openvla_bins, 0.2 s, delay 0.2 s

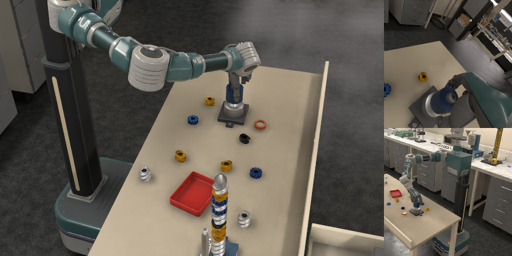R 142 -122 1742, 2 77 64, -4 -64 77, 64, tips 15 8 124, 24 86 126, 6 86 126, -10 40 66, -21 39 59. Base. Camera 1919, -1 -76 -65

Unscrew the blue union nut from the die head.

128 128 129 128 132 131 168 128 128 128 128 128 128 128 128 128 128 128 128 128 128 128 128 128 128
